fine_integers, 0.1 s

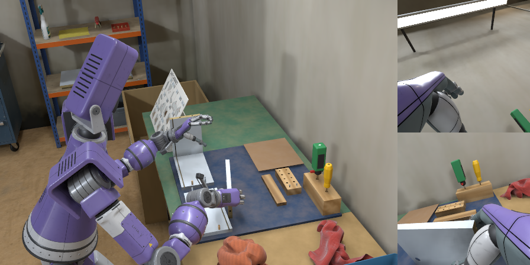R 517 45 937, 18 76 -63, 97 -23 0, 44, tips 15 18 125, 21 76 125, 4 76 125, -13 77 122. L 502 335 1056, 90 -36 -24, -23 9 -97, 96, tips 15 13 123, 21 -104 125, 4 -106 125, -13 -107 122. Base. Camera 178 -1304 1999, 15 86 -49, 98 -21 -6
51708,4467,93726,-19058,-15161,-9101,4365,1541,1759,12459,2070,7619,12527,410,7629,12512,-1268,7689,12197,50226,33459,105620,-11516,16918,-13256,9600,1544,1252,12288,2077,-10408,12476,381,-10638,12545,-1280,-10700,12165,0,0,0

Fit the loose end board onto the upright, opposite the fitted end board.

51699,4429,93727,-19065,-15149,-9108,3686,1541,2259,12459,2070,7219,12527,410,7229,12512,-1268,7239,12197,50245,33461,105601,-11515,16918,-13259,9566,1604,1207,12335,2091,-10565,12383,371,-10606,12563,-1277,-10713,12162,0,1,0
